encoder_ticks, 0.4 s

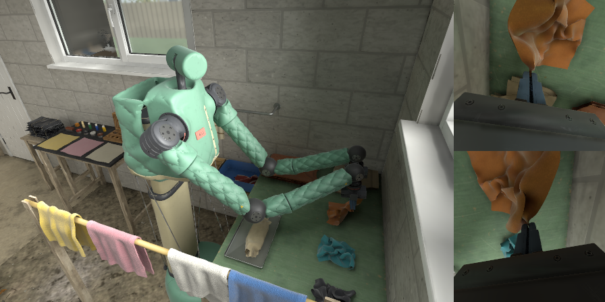R joints 41 -10 -31 70 9 -102 -61, 880 148 963, 14 1 -99, 99 9 14, 2. L joints 32 8 -1 85 8 -108 -90, 885 322 962, 14 0 -99, -99 0 -14, 3. Torso joints 873. Base. Camera 765 -1029 1974, -37 77 -53, 92 40 -6
2514,1931,1690,2844,2155,882,1351,2,2407,2137,2039,3019,2137,817,1028,3,873,0,0,2048

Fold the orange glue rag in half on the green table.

2511,1931,1691,2844,2153,885,1350,4,2404,2137,2039,3018,2136,820,1029,4,917,0,0,2048
